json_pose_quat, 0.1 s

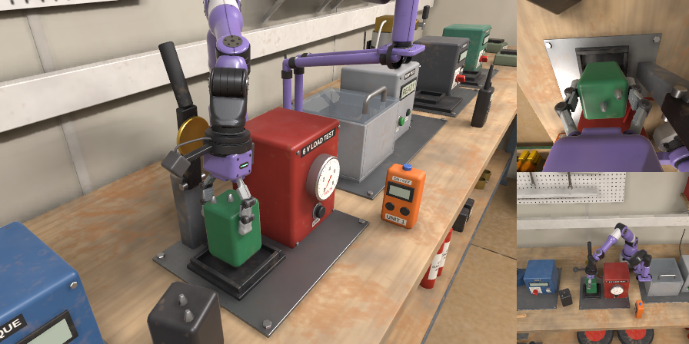R 294 269 956, 15 0 -99, 0 -100 0, 66. Camera 612 613 1287, -67 -57 -48, -63 77 -4
{"arm": {"position": [0.294, 0.269, 0.956], "rotation": [0.001, 0.997, 0.002, 0.076], "gripper": 0.066}}

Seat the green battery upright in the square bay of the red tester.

{"arm": {"position": [0.294, 0.269, 0.958], "rotation": [0.000, 0.997, 0.002, 0.074], "gripper": 0.056}}
